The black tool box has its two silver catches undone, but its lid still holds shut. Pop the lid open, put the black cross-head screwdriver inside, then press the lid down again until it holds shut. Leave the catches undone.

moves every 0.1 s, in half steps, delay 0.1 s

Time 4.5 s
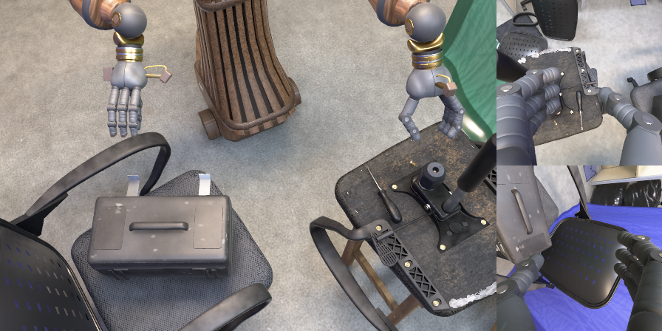C563 R418744399494561421499421439093t500444645i523554647m500554647r477554647e365713510 L584740388516578439402504480050t500534645i523467647m500467647r477467647e550704505

R499550502e508548507 L499548504e501542503
R499544502e505544504 L499544502e502540501
R497540501e499540502 L499542497e500540500
R498538499e496538499 L499540497e501540498
R500540500e498540499 L498540499e500542500
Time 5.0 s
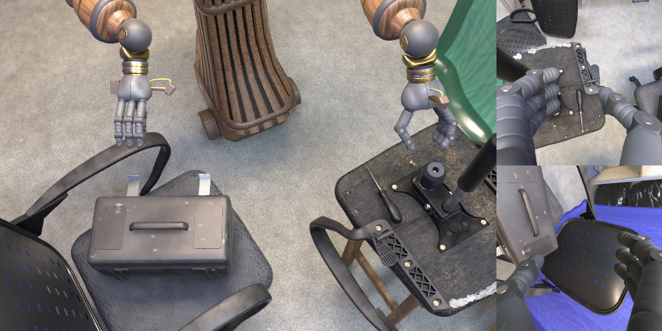C563 R417757399493561421499421439093t500444645i523554647m500554647r477554647e366725510 L584752389516577439402504480050t500534645i523467647m500467647r477467647e550715506

R500540500e500542500 L500538500e500542500
R499540502e500542500 L499540502e500542500
R501540503e502542501 L501542503e502542501
R502538501e502542501 L503540503e501542503
R503538499e503542499 L502536501e502540501
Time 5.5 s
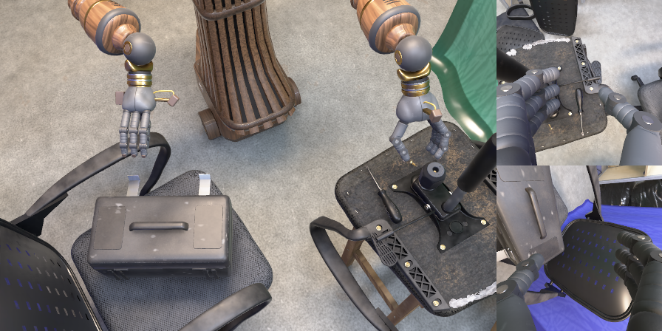C563 R417768399494561421499421439093t500444645i523554647m500554647r477554647e366736511 L584764388516578439402504480050t500534645i523467647m500467647r477467647e550727506

R500540500e502542501 L500540500e500542500
R499540502e500542500 L500540500e500542500
R499538502e498540499 L499538502e500542500
R500542500e500542500 L499540502e500542500
R500542500e502542501 L500542500e500542500
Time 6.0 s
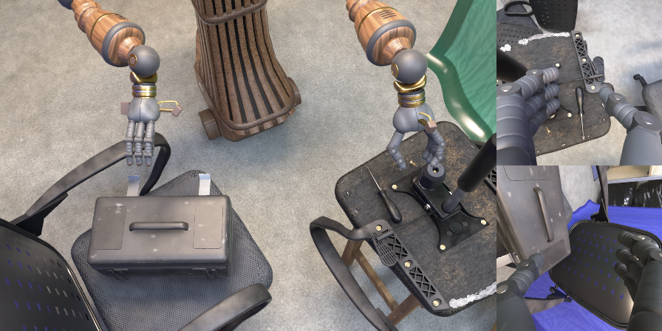C563 R418779399494561421499421439093t500444645i523554647m500554647r477554647e366747510 L584774388516578439402504480050t500534645i523467647m500467647r477467647e550738506

R499538504e498540499 L499538502e500542500
R499540502e500542500 L499538502e500542500
R503542499e504546500 L502542501e502542501
R503538497e504544500 L504540500e502542501
R503540499e504544501 L504540501e502542501
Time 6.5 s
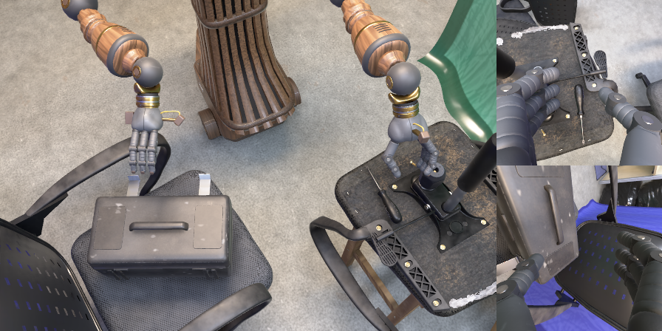C563 R417791399494561421499421439093t500444645i523554647m500554647r477554647e366759511 L584786388516578439402504480050t500534645i523467647m500467647r477467647e550750506

R500540500e502542501 L499540502e500542500
R499540502e500540500 L497540501e500542500
R497538501e496538499 L498538499e500542500
R499540502e496538499 L500540500e500542500
R497540501e497538501 L498540499e500542500
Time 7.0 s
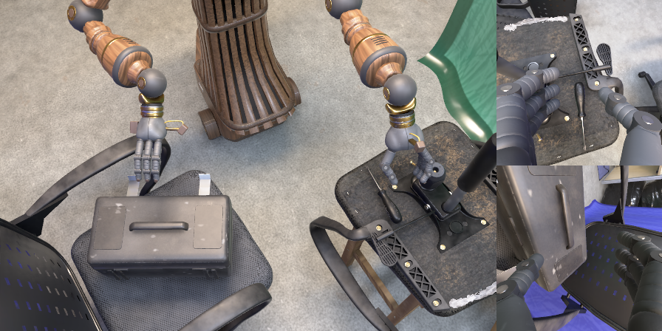C563 R418801399494561421499421439093t500444645i523554647m500554647r477554647e366770511 L584796389516578439402504480050t500534645i523467647m500467647r477467647e550761506

R497540501e497540501 L497540501e500540500
R499540502e501542503 L499538502e500540500
R499538502e500542500 L500538500e500540500
R498538499e496538499 L499540497e500540500
R498542499e497538501 L498542499e500540500
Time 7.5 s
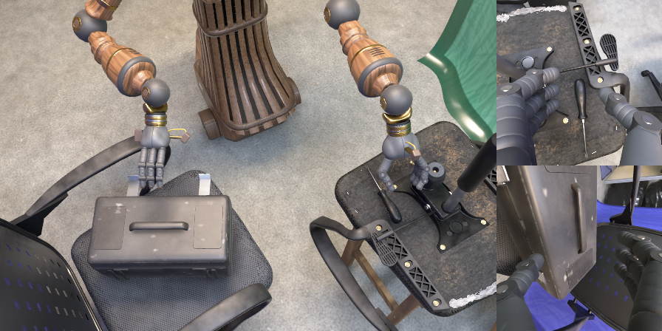C563 R418813399494561421499421439093t500444645i523554647m500554647r477554647e366781510 L584808389516577439402504480050t500534645i523467647m500467647r477467647e550772506

R499540502e499538502 L498538499e500540500
R499538502e500540500 L499538502e500540500
R500538500e500540500 L499538502e500542500
R500536500e498538499 L502536501e500542500
R502530501e498536495 L502530501e502540501
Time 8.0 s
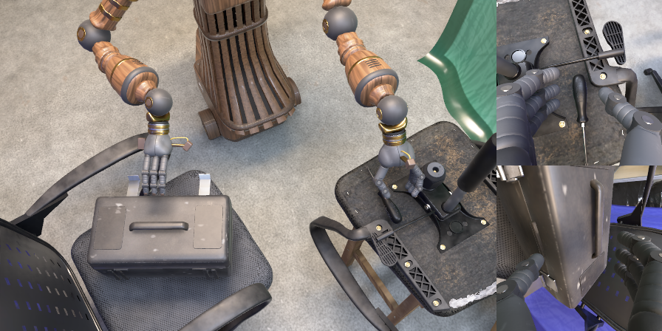C563 R417824399494561421499421439093t500444645i523554647m500554647r477554647e366792510 L584819388516578439402504480050t500534645i523467647m500467647r477467647e550783506

R502522501e496530494 L502522501e502534501
R500514500e499520497 L502516501e500522500
R500508500e500510500 L500508500e500510500
hold
hold
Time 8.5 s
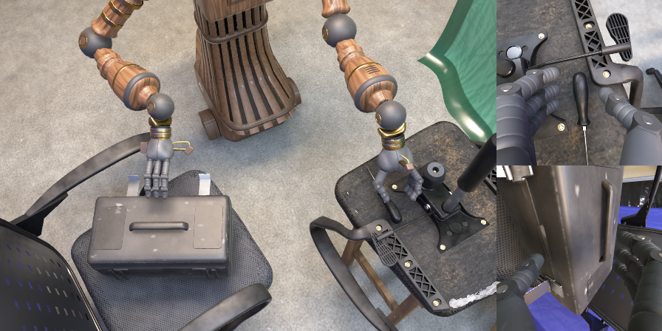C563 R418829399494561421499421439093t500444645i523554647m500554647r477554647e365798509 L584824388516577439402504480050t500534645i523467647m500467647r477467647e550790505

L499498504
hold
R503502499
R503506497 L504506500
R502512494 L503514499
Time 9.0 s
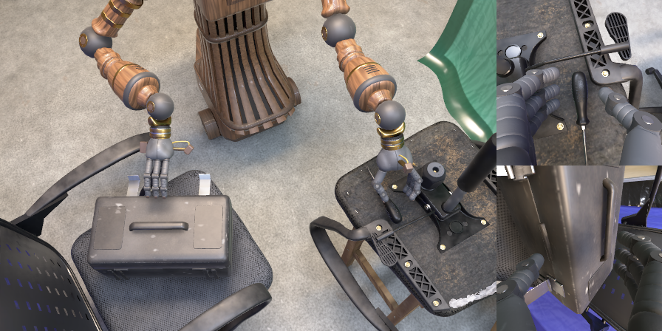C563 R418829399494561421499421439093t500444645i523554647m500554647r477554647e365799510 L584824388516578439402504480050t500534645i523467647m500467647r477467647e550790505

R500520494 L499524497499498497500
R502530490499500502500 L500532496
R500534487 L497540497499498497500
R501532485 L501538496499496497500
R500524483 L501534498
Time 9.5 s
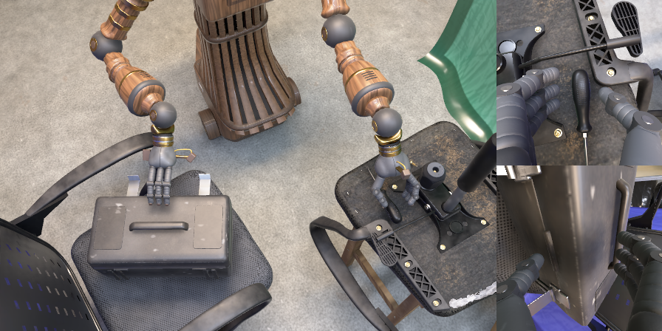C563 R418835396493561421500421439093t500444645i523554647m500554647r477554647e371805511 L584831387518577439403506478050t500534645i523467647m500467647r477467647e550791506

R498516482 L500528496
R500508483 L500528494499500497500
R499496487 L500522494
R497486490 L500518496500500500500
R499478497 L501516496
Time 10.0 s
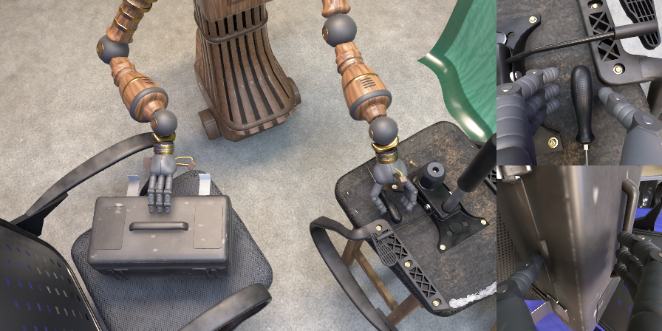C563 R418839392493561421500421439093t500443645i523554647m500554647r477554647e376808510 L585839386520576439403507477050t500534645i523467647m500467647r477467647e550789505

R501474498t500502500 L503518497
R501472498t500503500 L503514499
R503470499t500504500 L504508501
R503474499t500505500
R501484498t500505500 L502506501
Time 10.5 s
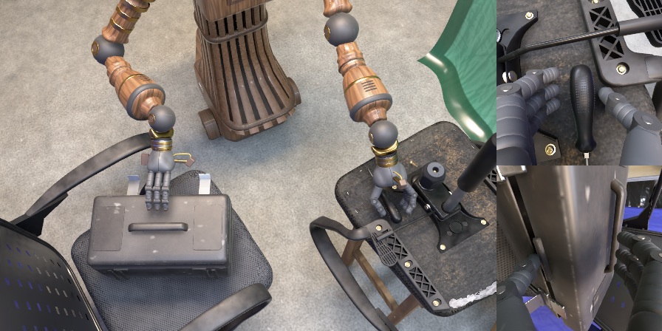C563 R418832391493561421500421439096t500441645i523554647m500554647r477554647e373805507 L585843385520576438403507477050t500534645i523467647m500467647r477468646e551787503

R501492498t500505500
Rt500505500 L499506502
Rt500505500 Lr500498501
hold
R501494498500502500500t500502501i500494500m500494500r500494500 Lt500493500i500507500m500507500r500506501
R500484496t500501501i500489500m500489500r500489500 Lt500488500i500512500m500512500r500512500
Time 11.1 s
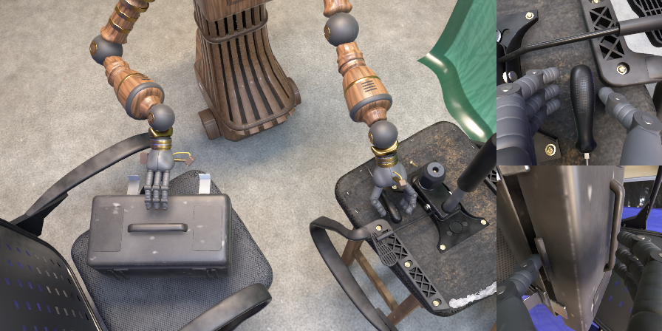C563 R418830391493561421500421439093t500443644i523554647m500554647r477554647e372804506 L585843385520576439403507477050t500534645i523467647m500467647r477468646e551787503

R497474490503500499500t500500501i500489500m500489500r500489500 Lt500488500i500512500m500512500
R495464485504500500500i500489500m500489500r500489500 Lt500498500i500511500m500511500r500513500
R493456478504500500500t500510501i500500499m500500499r500500499 Lt500504500i500505500m500501500r500506500
R494450470504500500500t500523500i500496500m500496500r500496500 Li500504500r500506500
R492446463506500500500t500537497i500491499m500491499r500491499 Lt500496499m500503499r500503499
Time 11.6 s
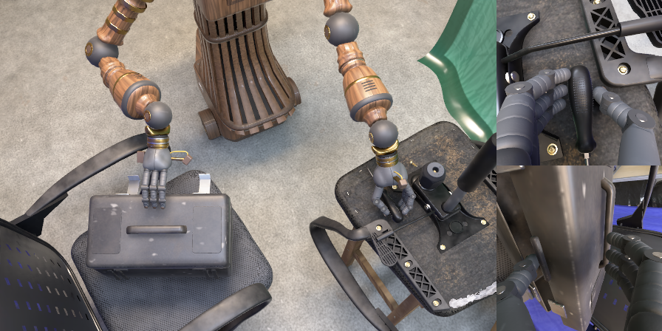C563 R417823388493563423499422437084t500440645i523542647m500542647r477542647e370800501 L586842386521576439403508477032t500528645i523481647m500478647r477476647e551787503

R493446457509500499500t500538495i500486499m500486499r500486499 Lt500481495i500508497m500510497r500510497
R494448453509500499500 Lt500470488i500513494m500517494r500517494
R494452449508500501500t500493501i500503501m500503501r500503501 L497508501t500467484i500515493m500521492r500520493
R492454446506500500500t500489501i500504500m500504500r500504500 Lt500471486m500524491r500514495
R493460440507500498500t500487501m500504500r500504500 Li500514494m500526490r500515495
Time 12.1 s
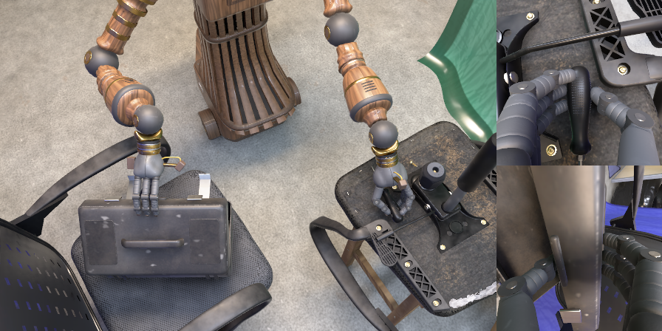C563 R416809377494568427499427432048t500469644i523535646m500535646r477535646e374796487 L585843385521576438403508477027t500522644i523487645m500477647r477481645e551787503

R493470433509500499500t500491500i500502500m500502500r500502500 L499506502i500514495
R492476431509500499500 L497502503
R492480429509500499500 L497494501
R498486427506498500500 L499484502
R501488430506498500500t500501501 L501472503t500476490i500510496m500523492r500513496
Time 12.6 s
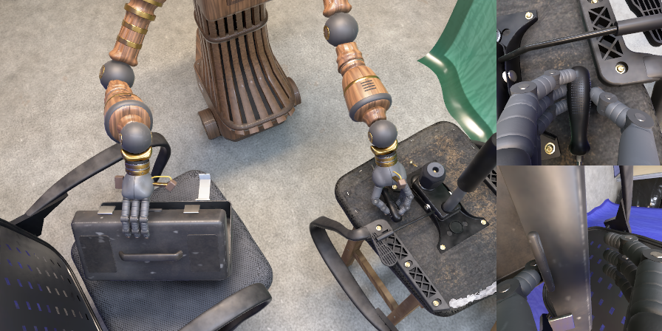C563 R413801359494574433498433426065t500456645i523539647m500539647r477539647e389793471 L585842386520576438403507477025t500521643i523488645m500478647r477481646e551788504

R500492438504500500500t500503501 L500460506t500484494i500497501m500519493r500511496
R497498445503500499500t500504500 L496450509t500487496i500494503m500518494r500510497
R495510451502502501500t500504500r500499500 L493446512t500486495i500496502m500519493r500511496
R496518458 L493442512t500483493i500499500m500520493r500512496
R496526464 L493444512t500481492i500501499
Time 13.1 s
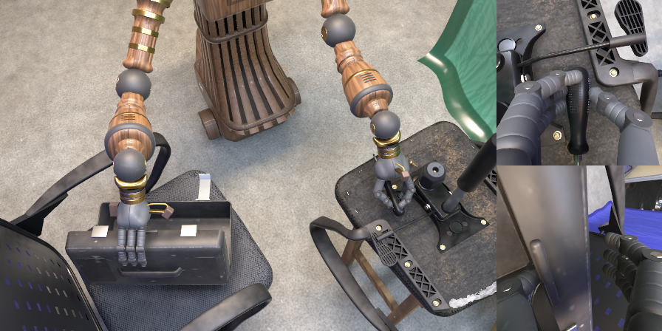C563 R413801342495577437499437423062t500458645i523539647m500539647r477539647e403786458 L585831387520576438403507477024t500521644i523494643m500479647r477480647e549791506

R497528469i500499500m500499500 L494448511i500502499m500520493r500513496
R497526467 L494458511t500481493
R498524465 L495472507i500501500
R496520464r500498500 L499486504
R497516467500500500500 Lt500483493r500512496
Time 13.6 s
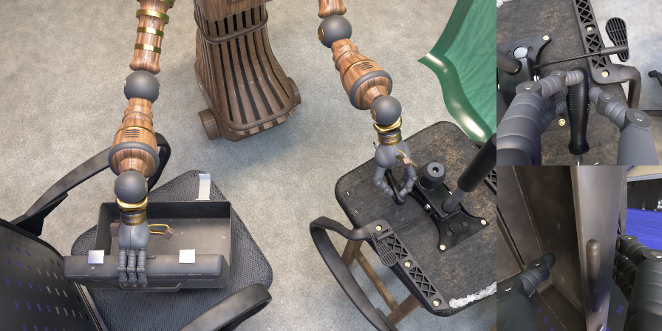C563 R413808332495577437499437423061t500460645i523538647m500539647r477539647e411780452 L583820390520576439403507477023t500520644i523496642m500479647r477481647e547792506

R498514471 Lt500483494i500499501
R498510478m500498500r500497500 Lt500484494m500519493r500511496
R497508484 Lt500485495m500518494
R498506489 Li500499500r500510497
Rm500500499r500500499 Lt500486495
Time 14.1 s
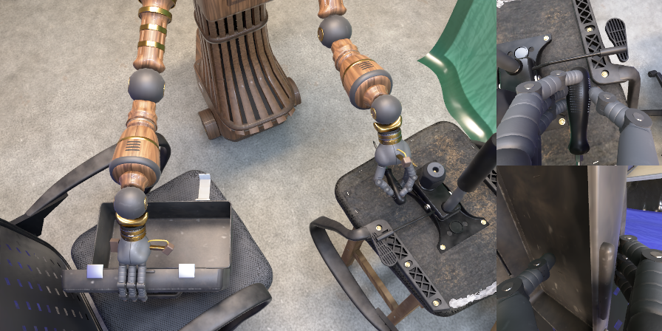C563 R413811324495578437499437422060t500460645i523538647m500538647r477538647e416771447 L583819390520576439403507477024t500521644i523495643m500479647r477481647e547792506

Rm500501500r500501500 Li500499500m500517494r500509497
Rm500501500 L499496502t500486495m500516495
R499498502 Li500499501
R498500499
Lt500487495
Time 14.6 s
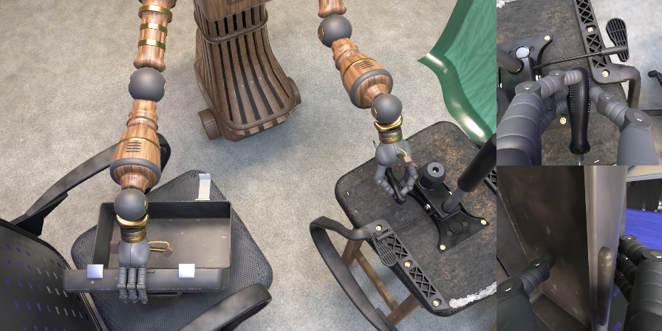C563 R413812324495577437499437423061t500460645i523538647m500538646r477538647e417770446 L583819391520576439403507477023t500521644i523494643m500480647r477481647e547792507

R497498501 L498498499
hold
hold
L501498503t500487496i500499500m500515495r500508498
R502498501t500502500i500497500m500498500r500497500 L503498503499498502500t500488496
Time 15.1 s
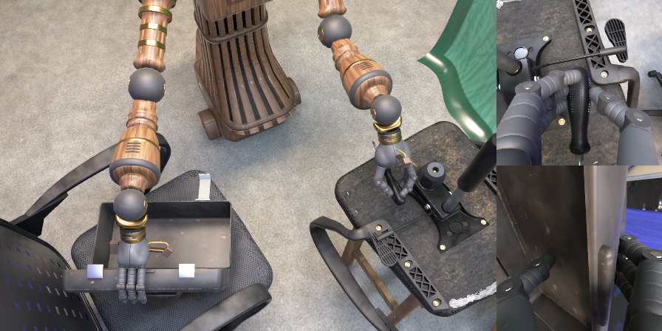C563 R413812323495577437499437423061t500460645i523538647m500538646r477538647e417770446 L583819390520576439403507477024t500521644i523493644m500480647r477481647e547792506

R502486501t500505499i500498500r500498500 L495498502501496509500
R502472501t500502500 L482500502504494518500
R502460505t500506499i500497500m500497500r500497500 L470500500509492527500
R502450511500498500500t500501500i500499500m500498500r500499500 L464500499510490536500
R502440522501496498500i500499500m500499500r500499500 L456500498512488543500
